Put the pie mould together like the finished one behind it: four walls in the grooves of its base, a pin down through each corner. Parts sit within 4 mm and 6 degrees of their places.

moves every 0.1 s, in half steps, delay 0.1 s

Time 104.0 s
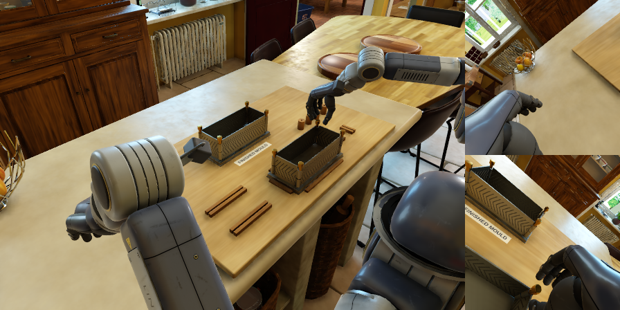C537 R563638486499600502428498569032t514521625i521568626m504568626r487569621l473571609e661591457 L456605334500600500575500434096t515512623i521394624m504394625r487393622l472396602e501599259

R537428465t500490500m500514500r500513500e530456476
R551442450i500507499r500508500e543468463
R557454446l500504500e547482458
R552460452e544488459
R539472465e532488467
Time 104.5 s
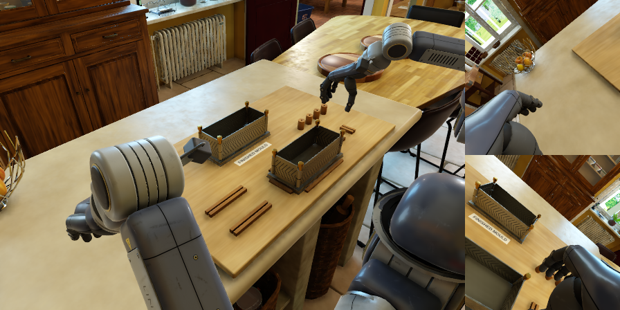C537 R573621476499600503428497569060t515509625i521584625m504584626r487585622l472585609e671582449 L456605334500600500575500434096t515512623i521394624m504394625r487393622l472396602e501599260

R526482477e518492478
R513490488e508500491
Re500502500
hold
hold
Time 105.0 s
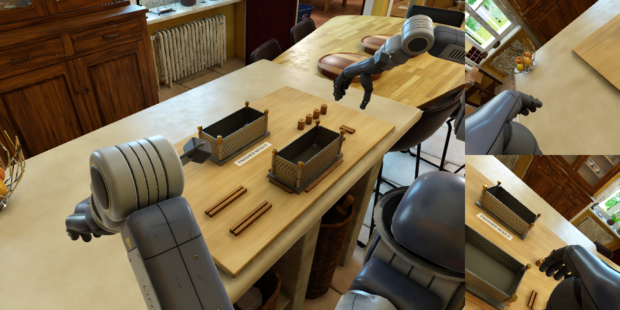C537 R579616471499600503428498569060t515509625i521584625m504584626r487585622l472587609e676580444 L455605334500600500575500434096t515512623i521394624m504394625r487393622l472396602e501599260

hold
hold
hold
hold
hold
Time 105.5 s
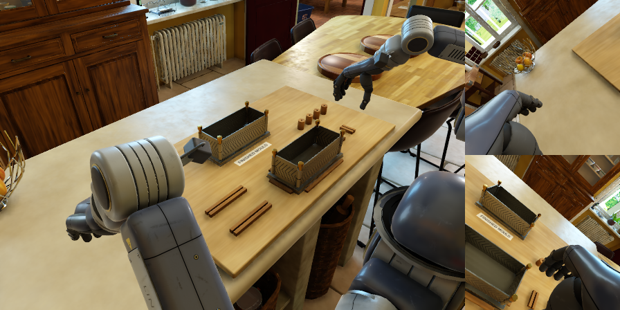C537 R579617471499600503428498569060t515509625i521584625m504584626r487585622l472587609e676580444 L456605334500600500575500434096t515512623i521394624m504394625r487393622l472396602e501599260

hold
hold
hold
hold
hold
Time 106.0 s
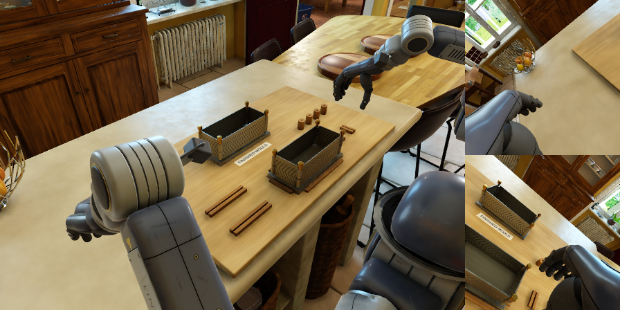C537 R579617471499600503428498569060t515509625i521584625m504584626r487585622l472587609e676580444 L456605334500600500575500434096t515512623i521394624m504394625r487393622l472396602e501599260

done
